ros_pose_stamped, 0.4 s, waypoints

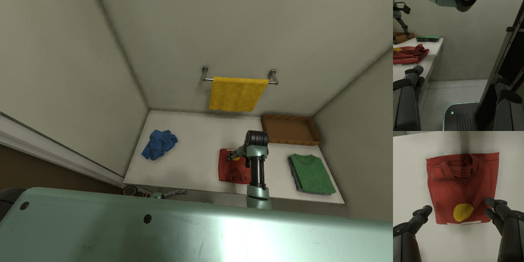R 403 -216 92, 0 0 -100, 5 100 0, 100, tips 0 -59 146, 12 57 147, -12 58 146. L 141 85 84, -12 -97 -23, -99 12 0, 126, tips 0 74 146, 12 -73 147, -12 -73 147. Base. Head 5 57. Camera 122 1 790, 54 5 -84, 9 -100 0
right_pose: {position: {x: 0.4031, y: -0.2162, z: 0.0918}, orientation: {x: 0.024, y: 1.000, z: 0.000, w: 0.002}}
right_gripper: {position: 0.0998}
right_thumb: {thumb_x: 0.0000, thumb_y: -0.0592, thumb_z: 0.1456}
right_index: {index_x: 0.0115, index_y: 0.0575, index_z: 0.1466}
right_middle: {middle_x: -0.0115, middle_y: 0.0579, middle_z: 0.1464}
left_pose: {position: {x: 0.1410, y: 0.0852, z: 0.0836}, orientation: {x: 0.518, y: -0.587, z: 0.412, w: 0.466}}
left_gripper: {position: 0.1261}
left_thumb: {thumb_x: 0.0000, thumb_y: 0.0744, thumb_z: 0.1458}
left_index: {index_x: 0.0115, index_y: -0.0732, index_z: 0.1466}
left_middle: {middle_x: -0.0115, middle_y: -0.0735, middle_z: 0.1470}
base: {forward: 0.0000, left: 0.0000, turn_left: 0.000}
head: {pan: 0.087, tilt: 0.995}

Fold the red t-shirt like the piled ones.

right_pose: {position: {x: 0.4028, y: -0.2122, z: 0.0931}, orientation: {x: 0.024, y: 1.000, z: -0.001, w: 0.002}}
right_gripper: {position: 0.1003}
right_thumb: {thumb_x: 0.0000, thumb_y: -0.0595, thumb_z: 0.1458}
right_index: {index_x: 0.0115, index_y: 0.0578, index_z: 0.1466}
right_middle: {middle_x: -0.0115, middle_y: 0.0582, middle_z: 0.1463}
left_pose: {position: {x: 0.1405, y: 0.0890, z: 0.0831}, orientation: {x: 0.517, y: -0.586, z: 0.413, w: 0.467}}
left_gripper: {position: 0.1260}
left_thumb: {thumb_x: 0.0000, thumb_y: 0.0743, thumb_z: 0.1459}
left_index: {index_x: 0.0115, index_y: -0.0731, index_z: 0.1463}
left_middle: {middle_x: -0.0115, middle_y: -0.0734, middle_z: 0.1470}
base: {forward: 0.0000, left: 0.0004, turn_left: 0.000}
head: {pan: 0.088, tilt: 0.995}
